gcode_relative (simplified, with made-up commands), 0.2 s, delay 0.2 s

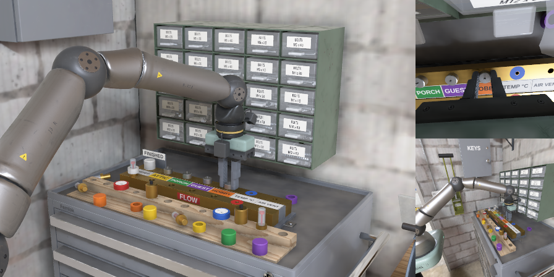R 673 -68 42, 0 0 -100, -2 -100 -1, 21. Camera -329 -656 493, 81 52 -28, 54 -84 0

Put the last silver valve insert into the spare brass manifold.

G91 G1 X-0.4 Y0.0 Z0.4 A-0.2 B0.0 C0.0 S35.8
